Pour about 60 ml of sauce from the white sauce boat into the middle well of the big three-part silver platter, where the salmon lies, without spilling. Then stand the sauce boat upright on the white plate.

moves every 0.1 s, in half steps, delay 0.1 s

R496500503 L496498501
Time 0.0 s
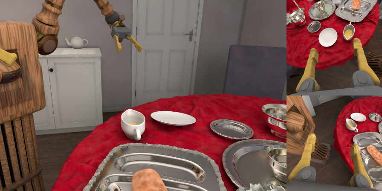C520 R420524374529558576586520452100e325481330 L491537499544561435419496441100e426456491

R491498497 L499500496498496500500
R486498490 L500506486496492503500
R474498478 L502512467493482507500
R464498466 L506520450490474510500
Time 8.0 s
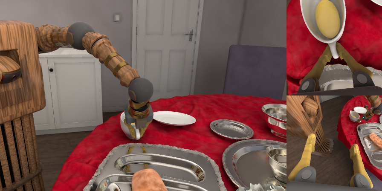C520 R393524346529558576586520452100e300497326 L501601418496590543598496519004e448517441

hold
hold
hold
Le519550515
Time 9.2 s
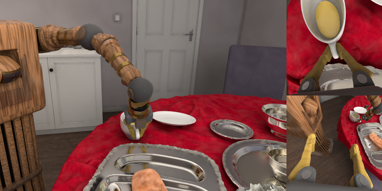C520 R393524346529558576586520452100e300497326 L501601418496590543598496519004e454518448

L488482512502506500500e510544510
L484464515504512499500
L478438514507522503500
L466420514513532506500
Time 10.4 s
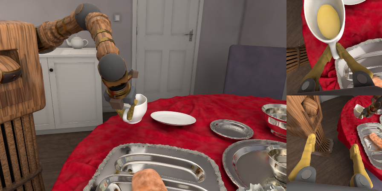C520 R393524346529558576586520452100e300497326 L492580412517586548595497470004e452501452

L468476453508550499500
L465476451506550499500e476516466
L461480450504550499500
L459480450502550500500
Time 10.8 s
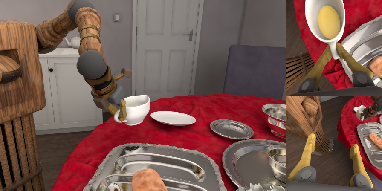C520 R393524346529558576586520452100e300497326 L487577404530585543584499445004e447498448

L457482451502548500500e484514478
L455484449502550498500e486514480
L450486448502550498500
L448488448500550500500
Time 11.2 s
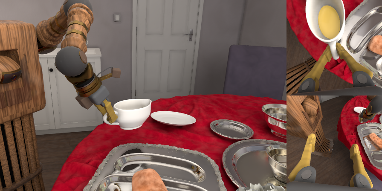C520 R393524346529558576586520452100e300497326 L481575396540585534566499425004e445495447

L444490447500550500500
L444490449498548502500
L442492447498550500500
L440492447496550501500
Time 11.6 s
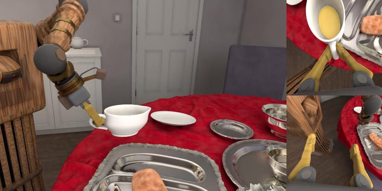C520 R393524346529558576586520452100e300497326 L473574387546586521543499410004e441492445

L438494448496550501500
L436496448496548503500e495518485
L434496446496548503500
L434498446496550503500
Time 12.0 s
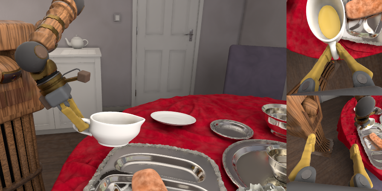C520 R393524346529558576586520452100e300497326 L464574378548587506517497402004e439490444

L434498444494550503500
L434496446494550503500
L437496452494546501500
L442496457496540501500
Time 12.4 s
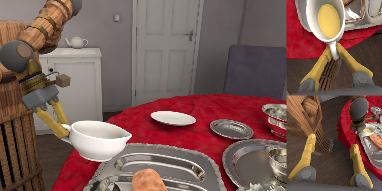C520 R393524346529558576586520452100e300497326 L454574369545589491490495401004e437490443

L451496466496532501500e506528487
L463496476498524500500e510530490
L477496486e511528494
L489496494498508498500e507522493
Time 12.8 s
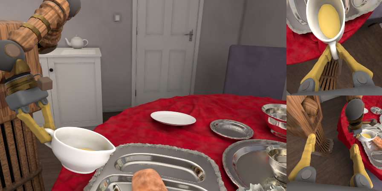C520 R393524346529558576586520452100e300497326 L447575364541589482473493404004e436491442

L494496499
L494496501497502496500
hold
L497496505497500494500
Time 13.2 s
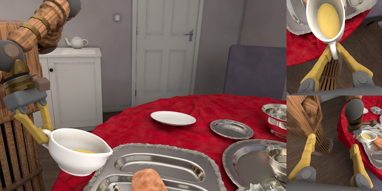C520 R393524346529558576586520452100e300497326 L447575363540589480471492405004e437491442

hold
hold
L498494502
hold
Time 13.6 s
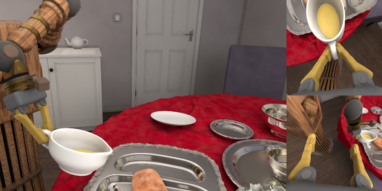C520 R393524346529558576586520452100e300497326 L447575363541589480471492405004e436491442

hold
L495492497497498507500
L492488491497498517500
L497484492497500527500
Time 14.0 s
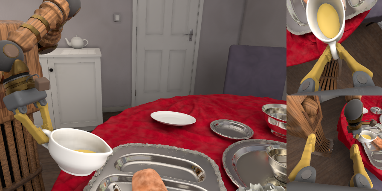C520 R393524346529558576586520452100e300497326 L447575363540590480471491405004e436491442

L500482500496502533500
L508482509496504537500
L510484512495506539500
L517486513497508539500
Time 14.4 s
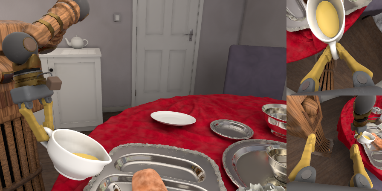C520 R393524346529558576586520452100e300497326 L447573362521595478473485405004e443494446

L519490515497508539500
L518490513496506533500
L517492513497506527500
L512492510497504521500
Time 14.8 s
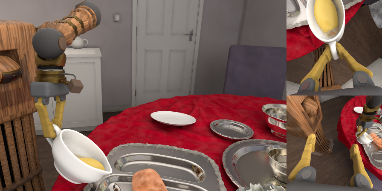C520 R393524346529558576586520452100e300497326 L450572364499597477473477406004e451500452

L510492508498504514500
L507492507498504511500
L505490505499504508500
L505488505499502508500
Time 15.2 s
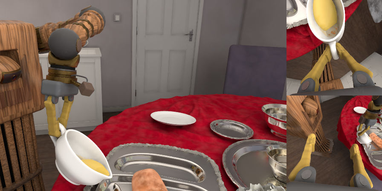C520 R393524346529558576586520452100e300497326 L452571365489597477473474407004e455504454

L505488505501502508500
L505492505501502508500
L505494505501502508500
L505492505501502508500
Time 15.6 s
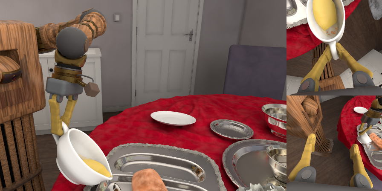C520 R393524346529558576586520452100e300497326 L454570365483596478473474407004e455506454

L505490505501502508500
L507490505501502508500
L505490505501504508500
L507488505499504508500
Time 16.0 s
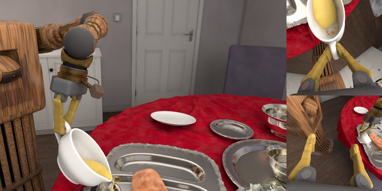C520 R393524346529558576586520452100e300497326 L455570365478595480474474407004e455508453

L505486505499504508500
L507488505501502508500
L505488507501502508500
L507490505501502508500
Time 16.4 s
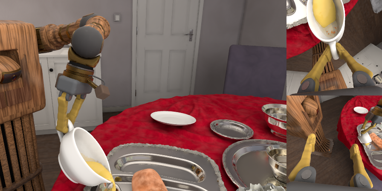C520 R393524346529558576586520452100e300497326 L457569365472594481473474407004e455510452

L507488505501502508500
L507488507501502508500
L505488507501502508500
L503490508501502508500
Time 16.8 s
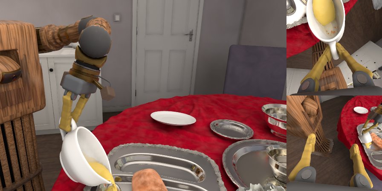C520 R393524346529558576586520452100e300497326 L458567365467593483474474407004e454512450

L501492508501502508500
L501492508
L499494508501502504500
L497494509
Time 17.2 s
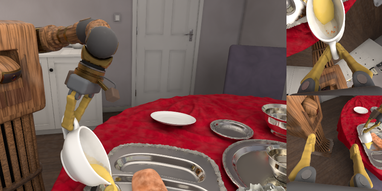C520 R393524346529558576586520452100e300497326 L460567366463591485474474407004e453513448

hold
hold
hold
hold
